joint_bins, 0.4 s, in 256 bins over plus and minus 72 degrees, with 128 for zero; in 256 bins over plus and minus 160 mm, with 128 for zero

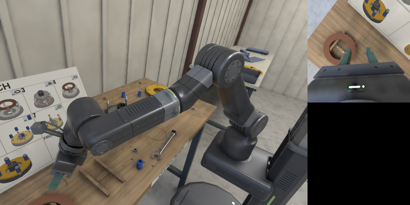R joints -68 57 47 -11 53 -154, 439 666 74, 28 29 -91, 72 -69 0, 46. Torso joints 411. Base. Camera 71 816 536, 45 -75 -49, -81 -57 13

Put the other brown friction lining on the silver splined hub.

126 133 120 128 131 127 106 128 128 128 128
